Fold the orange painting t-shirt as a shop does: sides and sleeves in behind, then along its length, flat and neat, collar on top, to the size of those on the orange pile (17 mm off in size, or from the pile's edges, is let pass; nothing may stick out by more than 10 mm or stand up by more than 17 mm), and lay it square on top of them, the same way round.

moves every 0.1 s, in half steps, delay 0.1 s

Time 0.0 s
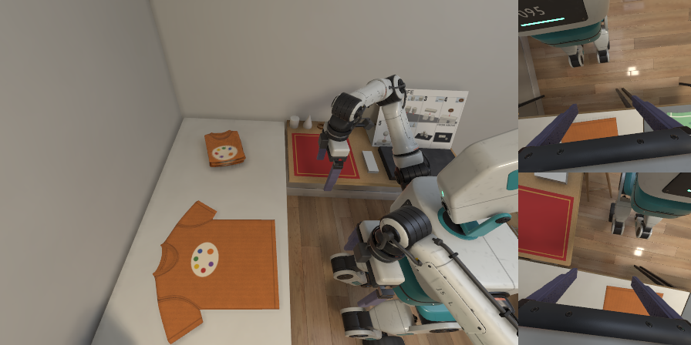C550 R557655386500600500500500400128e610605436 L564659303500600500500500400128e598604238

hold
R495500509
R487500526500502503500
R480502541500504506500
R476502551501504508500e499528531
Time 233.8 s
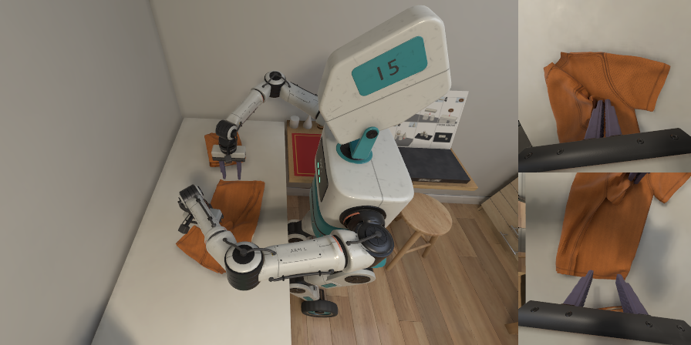C550 R472704421500600500400500505054e517625480 L459719357517598496405517525005e492637302

L500502500
L500502500500500500495
hold
hold
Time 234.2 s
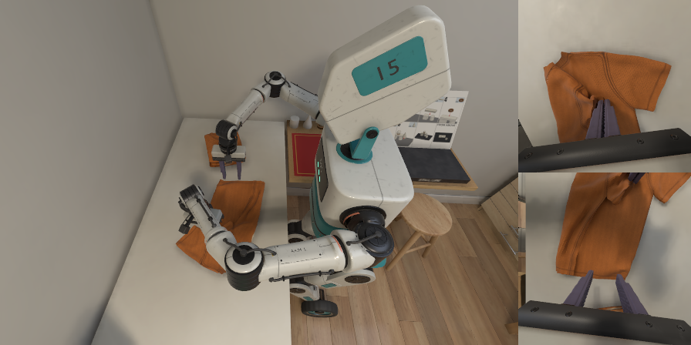C550 R472704421500600500400500505054e517625480 L459719357517598496405517525003e492637302

hold
L501500499
L503492500
L503484500500498500500
L505476497500496500500
L508470497499494499500
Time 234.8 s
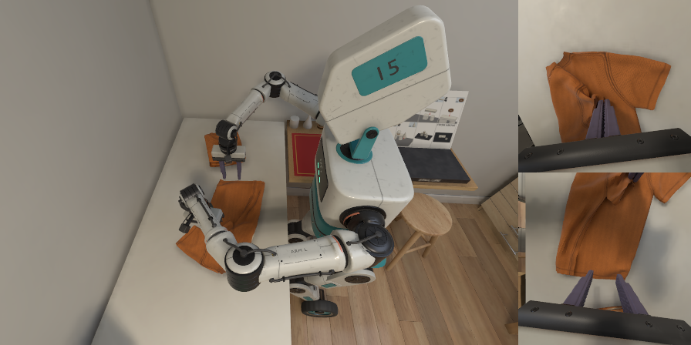C550 R472704421500600500400500505054e517625480 L460718357517599496405517525002e492636301

L512466495499494499500
L517468493501494499500e506476481
L516470491503494497500
L518474489504494496500
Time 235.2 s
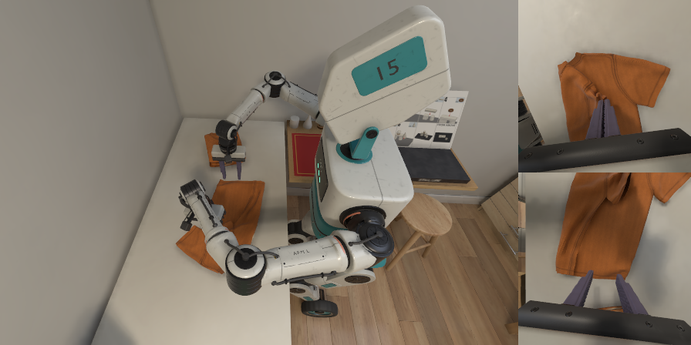C550 R472704421500600500400500505054e517625480 L463710356517598497404517520002e493631296

L516480491502496494500
L514486494502498494500
L508494497
hold
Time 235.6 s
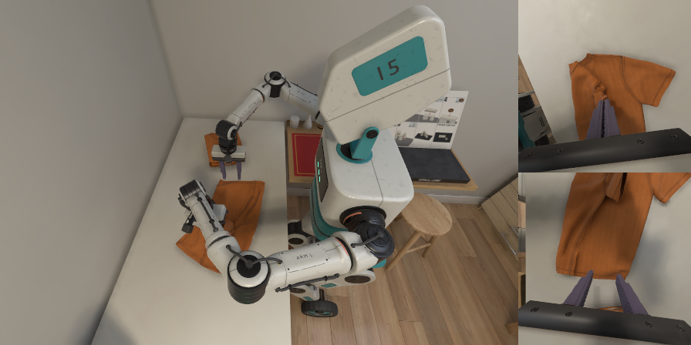C550 R472704421500600500400500505054e517625480 L466706354520598499404520518002e494630293

L500500500
L500500500
L500498500500498500500
L504490498
L505478497499498501500
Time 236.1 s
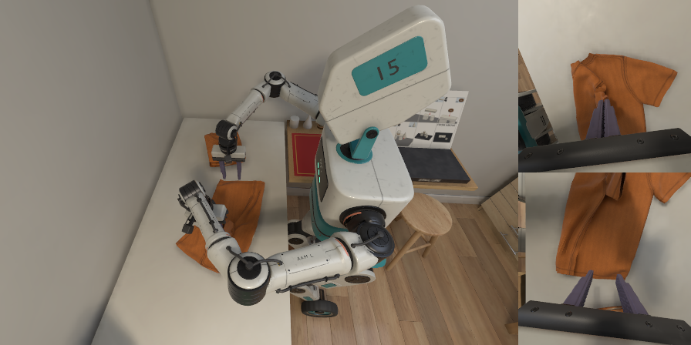C550 R472704421500600500400500505054e517625480 L467705354521598500404521517002e495629292

L507470495500496503500
L510464495500496503500
L512460495499496501500
L515456495499494501500
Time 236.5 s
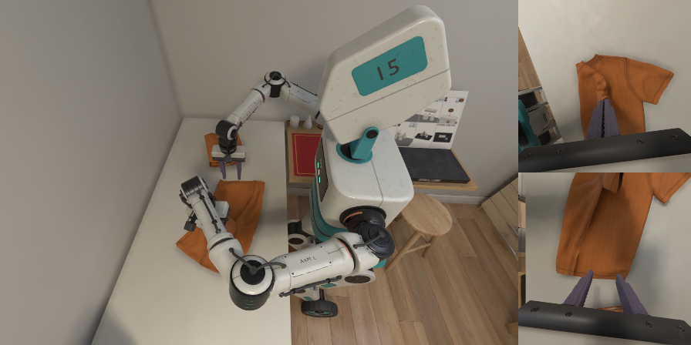C550 R472704421500600500400500505054e517625480 L469697353518598500403518514002e496625290

L519454493499494501500e511470488
L521450492499494501500
L524442492499494501500
L526438491499494501500
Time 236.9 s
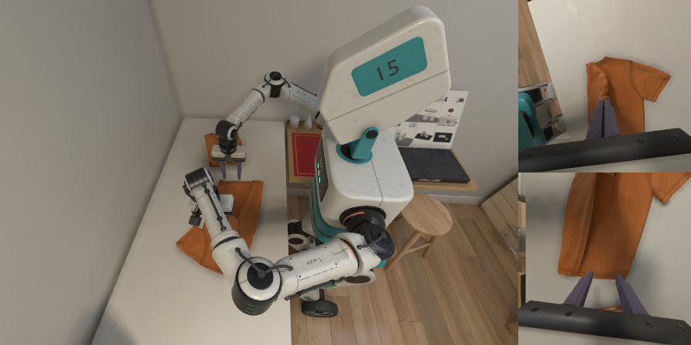C550 R472704421500600500400500505054e517625480 L473687352517599500402517510002e498621287

L531438490497494503500
L535442488497492503500e520466480
L540458488499492501500e521470479
L547474489500494500500
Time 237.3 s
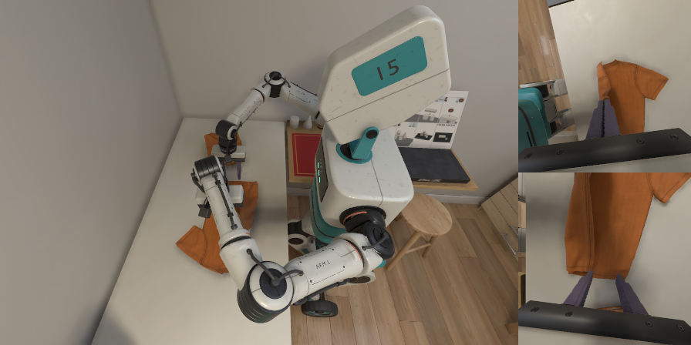C550 R472704421500600500400500505054e517625480 L481673349513599500401513504002e504612281

L556486491499494499500
L562492491499494499500
L560496492
L555502495501500496500
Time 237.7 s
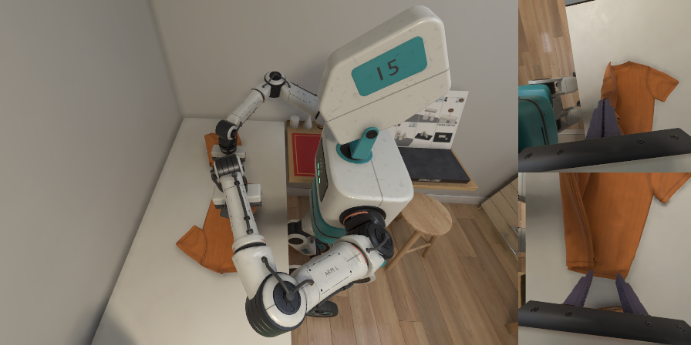C550 R472704421500600500400500505054e517625480 L494671347513599500401513500002e508611276

L548512497501500493500
L542518497499500492500e504502493
L535522499498500490500
L530524500499500489500
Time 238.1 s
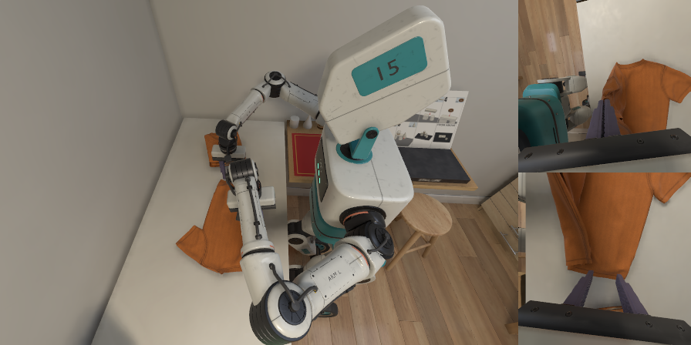C550 R472704421500600500400500505054e517625480 L504675347519598499402519500002e508612274

L525524498501500490500
L520520499501498493500
L511512499
hold
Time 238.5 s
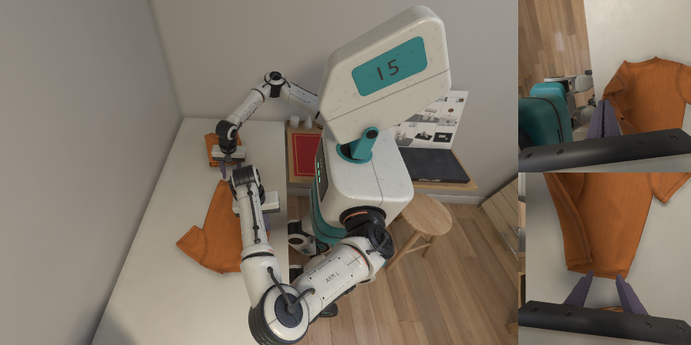C550 R472704421500600500400500505054e517625480 L508679346524597500403524500002e508614273

hold
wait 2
L507502501500500497500
L514504499500500494500
L521506500501500493500
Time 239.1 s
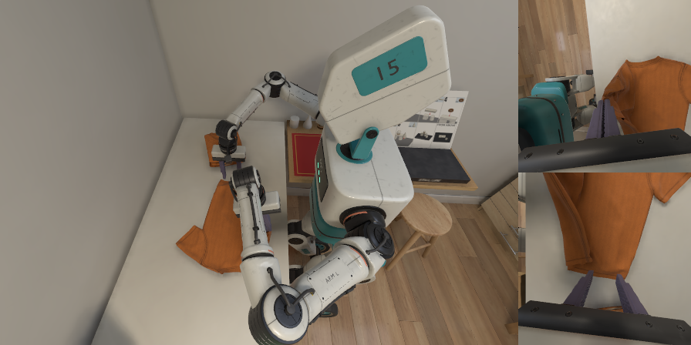C550 R472704421500600500400500505054e517625480 L510679346526597500403526500002e508615273

L527508500499500492500
L531512498499500492500
L531516498501500490500
L531520498501500490500
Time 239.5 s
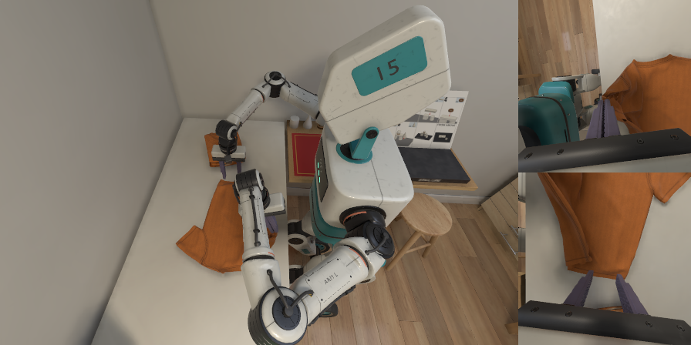C550 R472704421500600500400500505054e517625480 L515682346531595500405531500002e508616272

L530522500499500492500
L528522498499500492500e499508499
L523522499499500492500e499506499
L517518499
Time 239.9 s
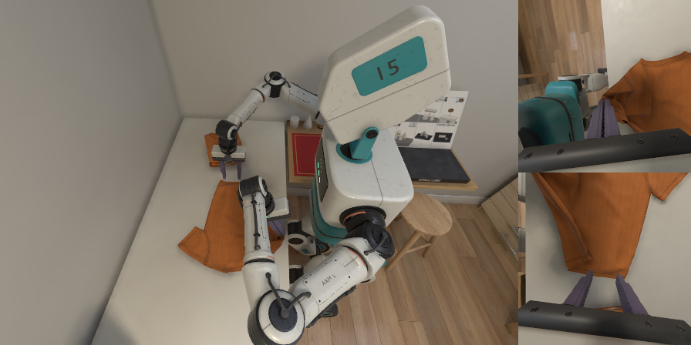C550 R472704421500600500400500505054e517625480 L522687346538593500407538500002e507619272

L513514498500500497500
L506506500
L501502501
hold
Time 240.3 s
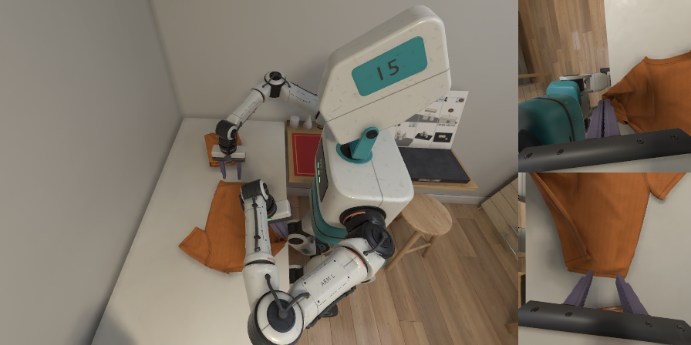C550 R472704421500600500400500505054e517625480 L524689346539592500408539500002e507620272

hold
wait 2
L492494501
L482490500500500503500
L475488502
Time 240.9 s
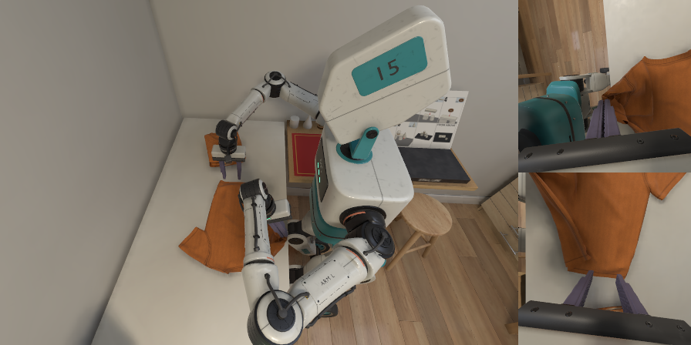C550 R472704421500600500400500505054e517625480 L523688346539592500408539500002e507620272

L472486502
L467488501
L462492501
L459494501
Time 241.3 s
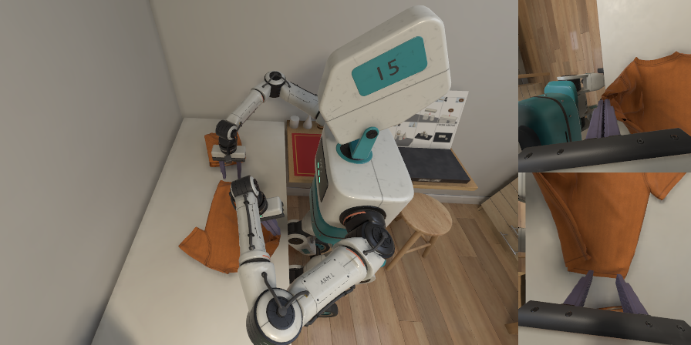C550 R472704421500600500400500505054e517625480 L514685346538592500408538500002e506620273

L455496503500500497500
L451500504500500494500e488500519
L448502502500500494500
L446506503500500494500
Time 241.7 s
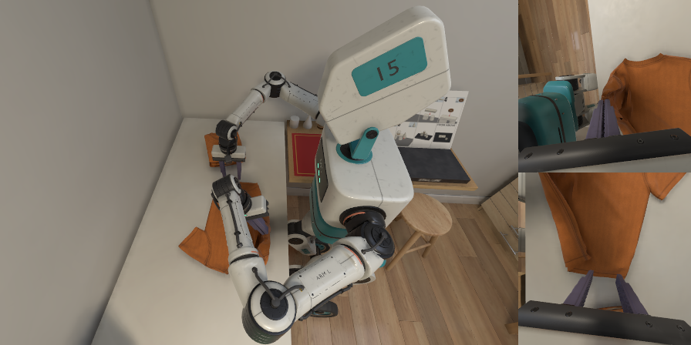C550 R472704421500600500400500505054e517625480 L505685347541591500409541500002e504620276

L446514503500500494500
L446520503498500493500
L446524503499500492500
L448528502501500493500
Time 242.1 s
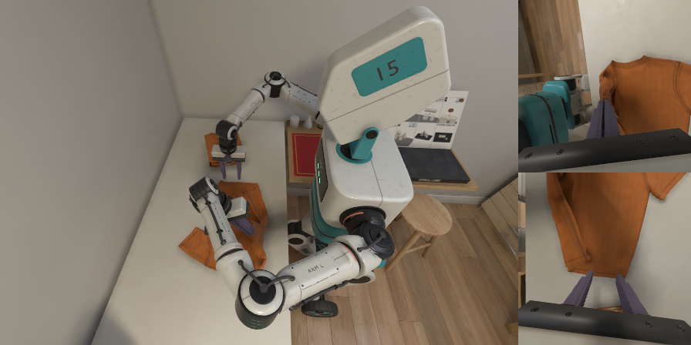C550 R472704421500600500400500505054e517625480 L493688347547588500412547500002e500624282

L451532502500500494500
L453536501500502494500e484518536
L458540503501502496500
L462540504501502496500
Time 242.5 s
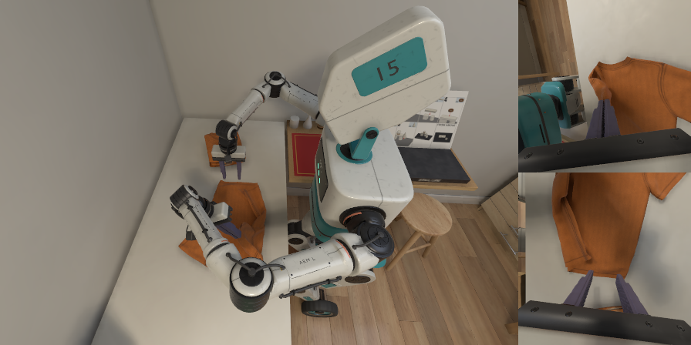C550 R472704421500600500400500505054e517625480 L481697348552585500415552501002e495630292

L466540502501502496500
L469540502501502496500
L473542503
L479540503501502499500
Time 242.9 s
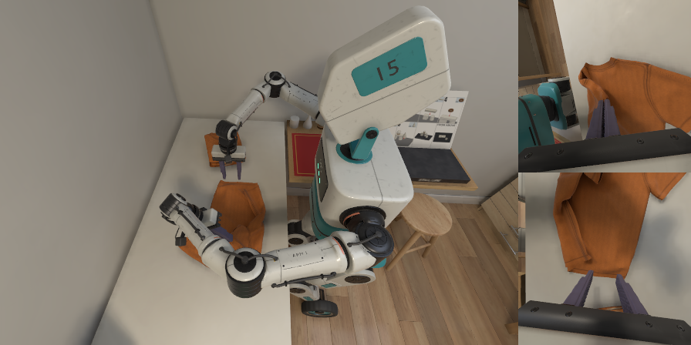C550 R472704421500600500400500505054e517625480 L474706348556583500417556503002e492637299

L482536500
L486532501500500500500
L489532501499500499500
L492528501500500497500
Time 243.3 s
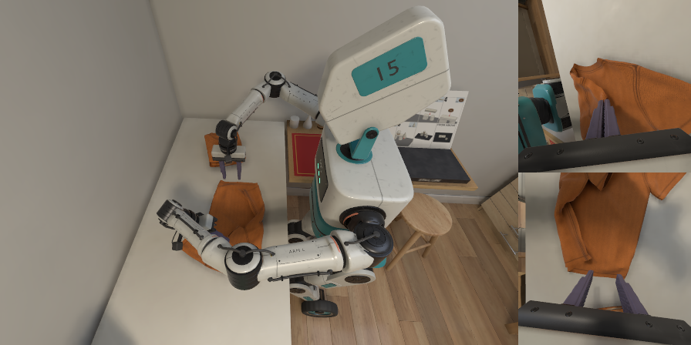C550 R472704421500600500400500505054e517625480 L471713348556583500418556504002e492641303

L494522500
L497512500
hold
hold
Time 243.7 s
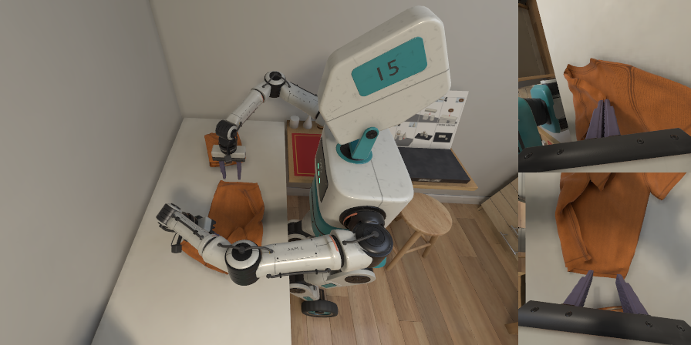C550 R472704421500600500400500505054e517625480 L470717348557582500418557504002e491644306

hold
R504500496501496499491
R509502490501492496484
R516504482502486491500
R520506478502480489481
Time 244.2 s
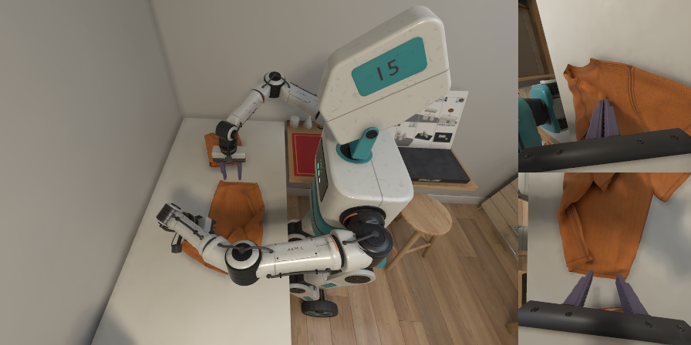C550 R473704419503600501400503501054e515625478 L470717348557582500418557504002e491644306

R524510476503476487500
R525516474503476487500
R526522477501476487500
R523526480499478489500
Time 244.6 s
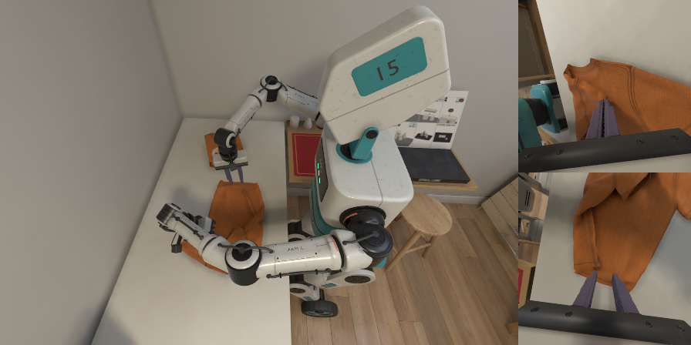C550 R479707414512599504402513483035e511628472 L470717348557582500418557504002e491644306

R518530486500482494500
R515532492498486496500
R511532497499488499500e495508493
R507532498499492499500e499508499
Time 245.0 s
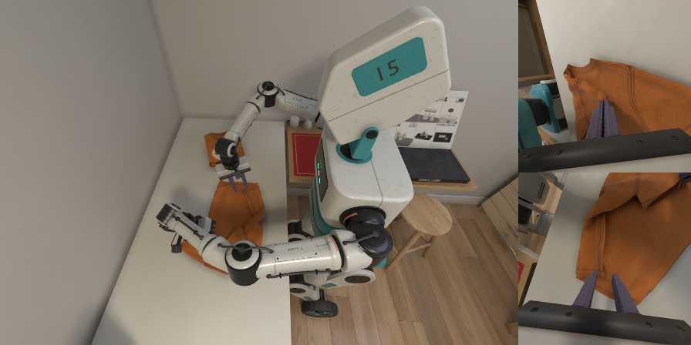C550 R482713411516599506406517471035e510631470 L470716348557582500418557504002e491644306

R504524498499494499500
R501518501500498500495
R501510501
R504504501500500500490
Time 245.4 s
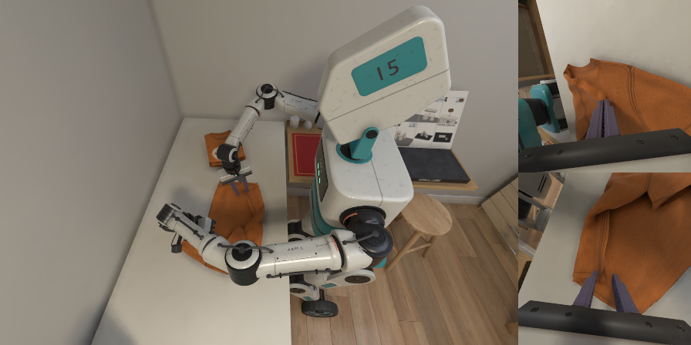C550 R483718411517598506407518467035e509632469 L470717348557582500418557504002e491644306

R506502502
R506502502500500500495
R506500502
R504500501500500500495
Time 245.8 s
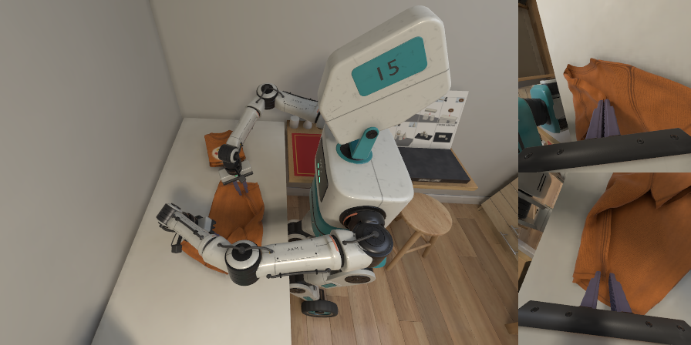C550 R485719411516598506407518466020e510633470 L470717348557582500418557504002e491644306

R504502501
R506502502500500500495
R506500502
R506500502500500500497
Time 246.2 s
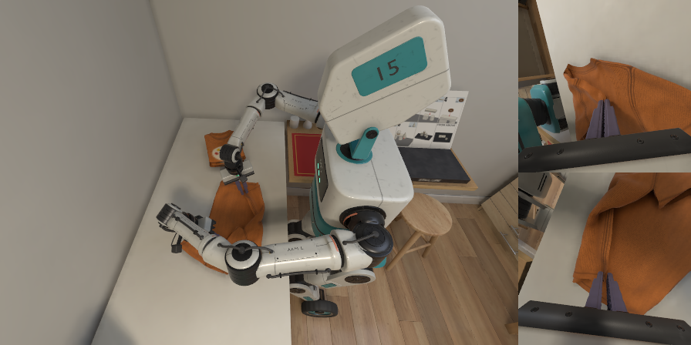C550 R486719412516598506407517466010e510633471 L470717348557582500418557504002e491644306

R506502502
R504502501
hold
hold
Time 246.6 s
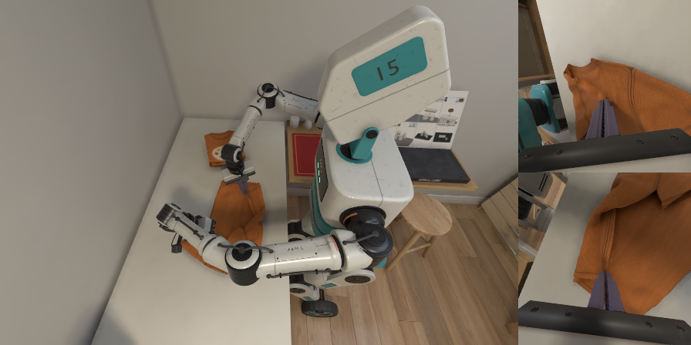C550 R487719412516599506407517466005e511633472 L470717348557582500418557504002e491644306

R501500501500500500495
hold
hold
hold
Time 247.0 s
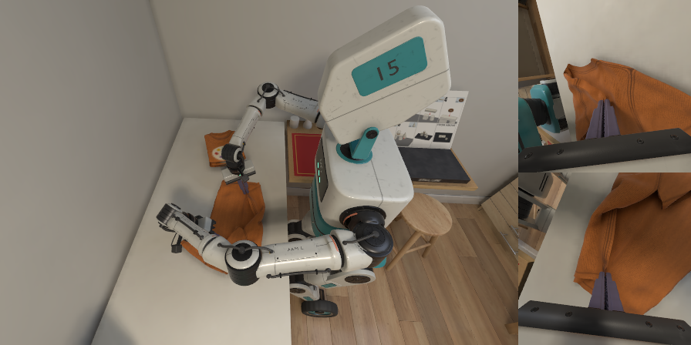C550 R487719412516599506407517466003e511633472 L470717348557582500418557504002e491644306

R503498500
R506490502500502500500
R507482507500506500500
R510476509500508500500
R513472512501510499500
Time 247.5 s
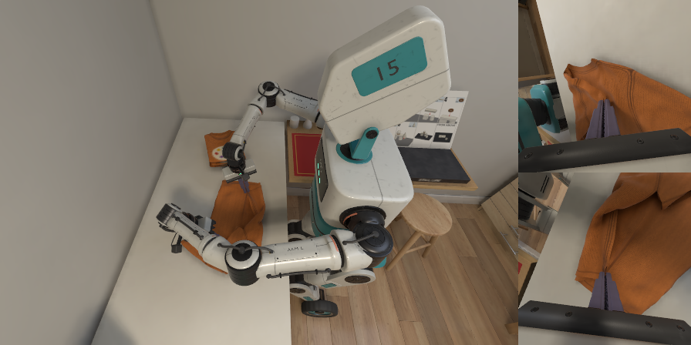C550 R488717413516599505406517469003e512631474 L470717348557582500418557504002e491644306

R518474516503512497500
R520476520501514496500
R521480521498514493500
R521486524497514492500
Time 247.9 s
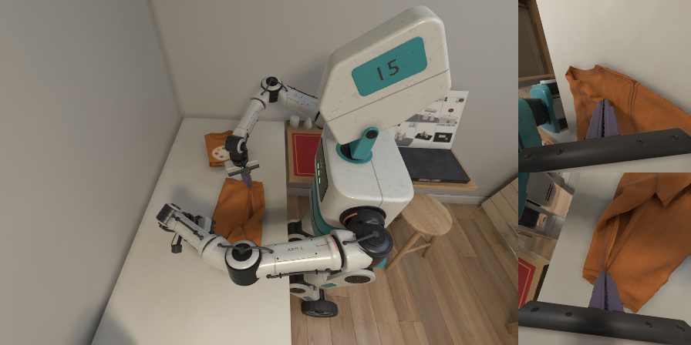C550 R492711417519598504404519478003e516628479 L470717348557582500418557504002e491644306

R518492522497512492500
R514496518498510493500
R509498511498506496500
hold
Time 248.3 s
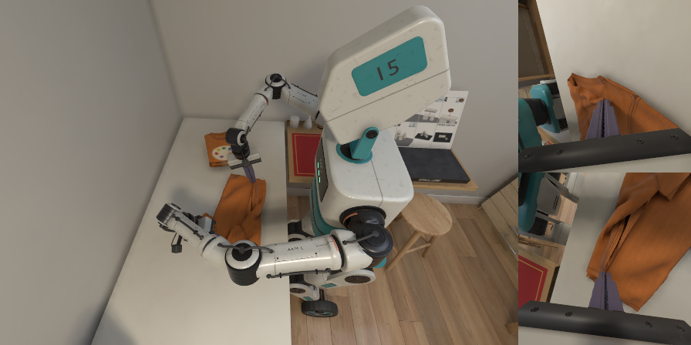C550 R496709421524597500404524485003e519629483 L470717348557582500418557504002e491644306

hold
hold
hold
R499504499501500501500
